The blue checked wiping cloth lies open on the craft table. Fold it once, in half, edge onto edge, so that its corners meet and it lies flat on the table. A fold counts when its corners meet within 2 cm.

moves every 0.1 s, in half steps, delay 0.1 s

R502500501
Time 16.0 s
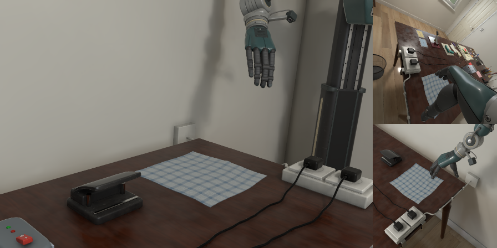C516 R551538505500600500506500400096t515488623i521606624m504606625r487607622l472604602e537418568

Rm500498500
Ri498500500m500481499r500489501l500498501
R504498501i496500500m500456485r500458494l502476507
Ri495500500m502444462r502436467l506446496
Rm502458456r503448447l507439468
Ri498500500m502482468r502476456l504462454
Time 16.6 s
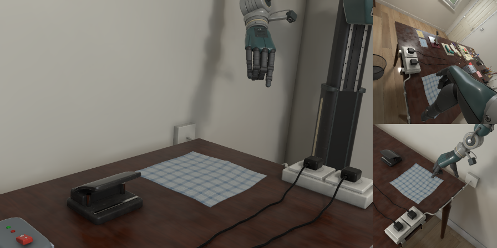C516 R551538505500600500506500400076t515488623i517605624m505553600r488551604l476564606e537418568

Rl502488463
Rm500499494l500500483
Ri500499500m500500496r500501495l501500494
R503498482t500506501i500494501
R502498451500498500500t500511501i499489501m500500498
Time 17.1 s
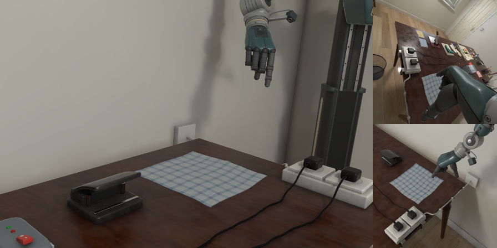C516 R551538504500600500506500400071t515488623i516604624m506544576r490540568l479539560e537418568

R501500419500496500500t500512501i499485501
R500500398500494500500t500513500i500486500
R503506395t500513500i500487500
R505518404498496499500t500513500i500488500
R505528426t500513500i500487500
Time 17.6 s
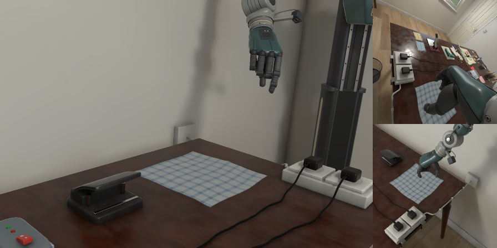C516 R551540480500600500509500400038t515509624i515581625m506544574r490540566l479539559e538422548

R502534451498498499500t500512500i500488500
R501526473t500510500i500495500
R501512490t500507500i500496500
R502500499498500501500t500501499i500495499r500500499
Rt500499500i500498500r500500499
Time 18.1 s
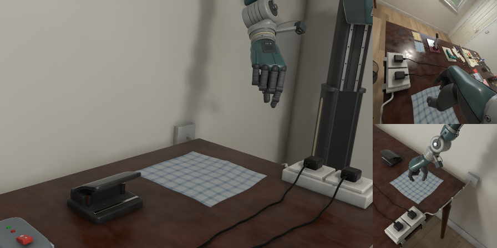C516 R550545473500600500510500401019t515523624i515571625m506543574r490540566l479539559e537428542

Rt500501500
R501502502t500506500i500496500m500500499r500500499l500500499
R501512502t500499500i499500500m500500501r500500501l500501500e497518503
R501526502t500504499i500495499m501500500r500500499e497532503
R501540502t500499500i500502500m500500501r500500501l500500501e498546501
